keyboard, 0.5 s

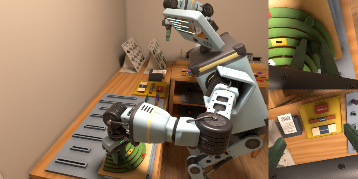R 230 240 1247, 0 100 0, -23 0 -97, 110. L -72 564 501, 0 100 0, -75 0 -66, 25. Base. Camera 635, -1 46 89, 100 2 0

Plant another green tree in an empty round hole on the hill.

L> r11 x3
